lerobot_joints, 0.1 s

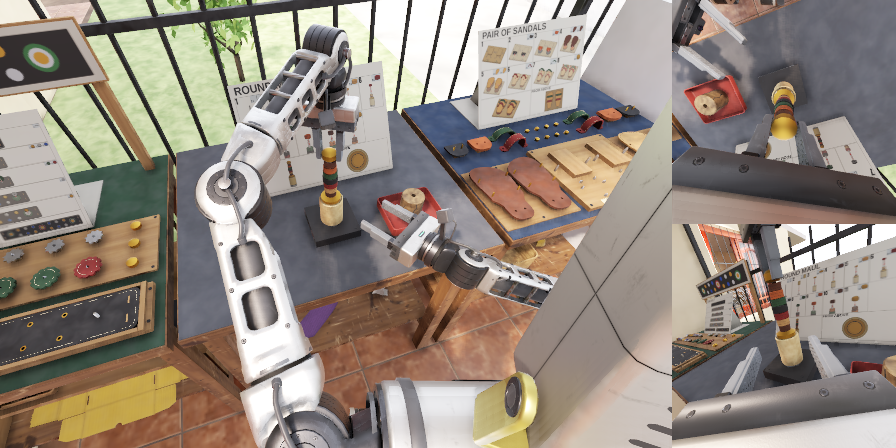R joints 50 23 -71 113 -11 -32 -116, 473 111 135, 64 76 0, 76 -64 0, 66. L joints 112 25 -93 52 -78 107 -163, 559 214 238, 0 0 -100, 21 98 0, 32. Torso joints 351. Base. Camera 16 188 666, 63 2 -77, 1 -100 -1
{"right_j1.pos": 50.3, "right_j2.pos": 23.4, "right_j3.pos": -71.4, "right_j4.pos": 112.8, "right_j5.pos": -10.9, "right_j6.pos": -32.2, "right_j7.pos": -116.2, "right_grip.pos": 60, "left_j1.pos": 111.8, "left_j2.pos": 24.8, "left_j3.pos": -92.6, "left_j4.pos": 52.3, "left_j5.pos": -78.2, "left_j6.pos": 107.2, "left_j7.pos": -163.3, "left_grip.pos": 29, "t1.pos": 351.5, "forward.pos": 0.0, "left.pos": 0.0, "turn_left.pos": 0.0}

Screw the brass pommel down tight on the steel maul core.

{"right_j1.pos": 50.3, "right_j2.pos": 23.4, "right_j3.pos": -71.4, "right_j4.pos": 112.9, "right_j5.pos": -10.9, "right_j6.pos": -32.3, "right_j7.pos": -116.2, "right_grip.pos": 60, "left_j1.pos": 111.9, "left_j2.pos": 24.7, "left_j3.pos": -92.5, "left_j4.pos": 52.2, "left_j5.pos": -78.1, "left_j6.pos": 107.5, "left_j7.pos": -163.3, "left_grip.pos": 0, "t1.pos": 351.6, "forward.pos": -0.1, "left.pos": -0.1, "turn_left.pos": 0.0}
